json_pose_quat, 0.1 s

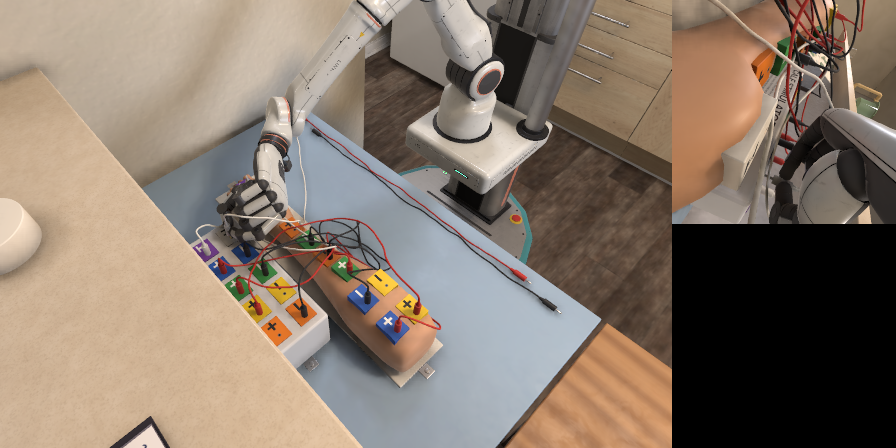R 829 -24 143, 97 -7 -25, 8 100 4, 0, tips 23 53 155, 26 78 157, 9 64 89, -14 61 79, -31 60 72. Base. Camera 1013 553 860, -39 -48 -79, -74 67 -3
{"arm": {"position": [0.829, -0.024, 0.143], "rotation": [0.614, 0.045, 0.788, -0.011], "gripper": 0.000, "thumb": [0.023, 0.053, 0.155], "index": [0.026, 0.078, 0.157], "middle": [0.009, 0.064, 0.089], "ring": [-0.014, 0.061, 0.079], "little": [-0.031, 0.060, 0.072]}, "base": [0.000, 0.000, 0.000]}

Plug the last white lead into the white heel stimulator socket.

{"arm": {"position": [0.830, -0.024, 0.145], "rotation": [0.613, 0.045, 0.789, -0.011], "thumb": [0.027, 0.074, 0.144], "index": [0.030, 0.058, 0.145], "middle": [0.009, 0.064, 0.088], "ring": [-0.014, 0.061, 0.078]}}
